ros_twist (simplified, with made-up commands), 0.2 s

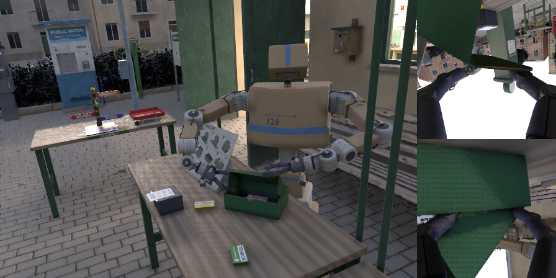R 435 -181 125, -22 84 -49, -98 -18 13, 73, tips 0 -43 146, 0 46 146. L 508 -6 244, 14 -97 -22, 98 11 15, 63, tips 0 40 146, 0 -39 147. Base. Camera 1660 246 800, -87 -38 -33, -37 92 -8

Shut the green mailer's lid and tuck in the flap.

right_twist: {linear: {x: 0.000, y: 0.000, z: 0.000}, angular: {x: 0.00, y: 0.00, z: 0.00}}
right_gripper: {position: 0.058}
right_thumb: {thumb_x: 0.000, thumb_y: 0.000, thumb_z: 0.000}
right_index: {index_x: 0.000, index_y: 0.000, index_z: 0.000}
left_twist: {linear: {x: 0.010, y: -0.001, z: -0.023}, angular: {x: 0.14, y: 0.68, z: 0.00}}
left_gripper: {position: 0.062}
left_thumb: {thumb_x: 0.000, thumb_y: 0.000, thumb_z: 0.000}
left_index: {index_x: 0.000, index_y: 0.000, index_z: 0.000}
cmd_vel: {linear: {x: 0.000, y: 0.000}, angular: {z: 0.00}}
